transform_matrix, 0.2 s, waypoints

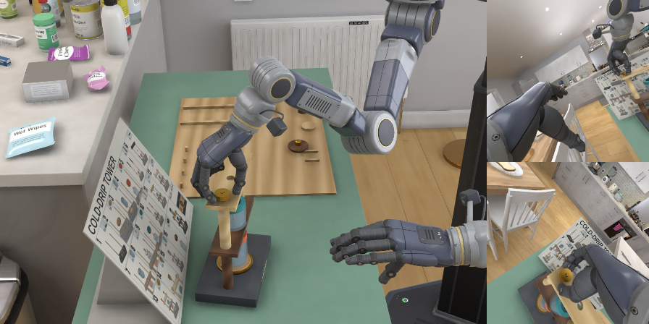R 632 -378 272, -2 3 -100, 74 -67 -4, 34, tips 15 22 124, 24 71 125, 6 71 125, -10 41 59, -22 40 54. L 712 -66 289, 26 -68 -69, -43 56 -71, 96, tips 15 12 123, 21 -106 124, 4 -106 125, -13 -107 122, -28 -104 102. Base. Camera 1501 203 1013, -72 -44 -54, -50 86 -3
right matrix: 0.670 0.742 -0.024 0.632 0.742 -0.670 0.029 -0.378 0.005 -0.037 -0.999 0.272; gripper: 0.034; thumb: 0.015 0.022 0.124; index: 0.024 0.071 0.125; middle: 0.006 0.071 0.125; ring: -0.010 0.041 0.059; little: -0.022 0.040 0.054
left matrix: -0.865 -0.432 0.256 0.712 -0.479 0.559 -0.677 -0.066 0.150 -0.708 -0.690 0.289; gripper: 0.096; thumb: 0.015 0.012 0.123; index: 0.021 -0.106 0.124; middle: 0.004 -0.106 0.125; ring: -0.013 -0.107 0.122; little: -0.028 -0.104 0.102
base: 0.000 0.000 0.000

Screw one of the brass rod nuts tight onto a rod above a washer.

right matrix: -0.107 0.994 -0.028 0.633 0.994 0.107 0.000 -0.379 0.003 -0.028 -1.000 0.271; gripper: 0.035; index: 0.023 0.071 0.125; middle: 0.006 0.072 0.125; ring: -0.010 0.041 0.064; little: -0.021 0.040 0.057
left matrix: -0.865 -0.432 0.256 0.711 -0.480 0.560 -0.676 -0.066 0.149 -0.707 -0.691 0.289
